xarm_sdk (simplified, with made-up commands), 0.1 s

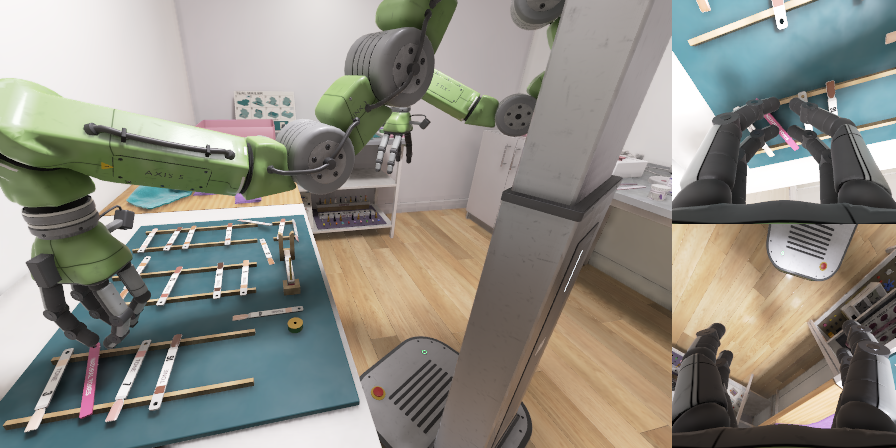R 332 -70 136, 0 0 -100, -28 96 0, 126, tips 18 -74 147, 18 74 147, -18 74 147, -18 -74 147. L 177 689 64, 0 -1 -100, -72 -70 1, 9, tips 18 13 147, 18 -13 147, -18 -13 146, -18 13 146. Base. Camera -243 660 370, 68 -59 -44, -65 -76 2
right.set_servo_cartesian([332.2, -70.3, 136.0, 179.8, -0.1, -163.7])
right.set_gripper_position(850)
right.move_thumb(18.4, -73.8, 146.7)
right.move_index(18.4, 73.7, 146.7)
right.move_middle(-18.4, 73.7, 146.7)
right.move_ring(-18.4, -73.7, 146.7)
left.set_servo_cartesian([176.8, 688.6, 64.5, 179.7, -0.4, -45.7])
left.set_gripper_position(64)
left.move_thumb(18.3, 12.9, 147.1)
left.move_index(18.4, -12.6, 146.7)
left.move_middle(-18.4, -13.1, 146.4)
left.move_ring(-18.4, 12.9, 146.5)
base.move(0.0, 0.0, 0.0)

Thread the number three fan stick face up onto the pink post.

right.set_servo_cartesian([332.2, -70.2, 136.0, 179.8, -0.1, -163.7])
left.set_servo_cartesian([174.4, 727.1, 61.3, 180.0, 0.0, -26.8])
left.set_gripper_position(66)
left.move_thumb(18.3, 12.4, 146.8)
left.move_index(18.4, -12.4, 146.2)
left.move_middle(-18.4, -13.5, 146.4)
left.move_ring(-18.4, 12.7, 146.6)
base.move(0.1, 0.0, 0.0)
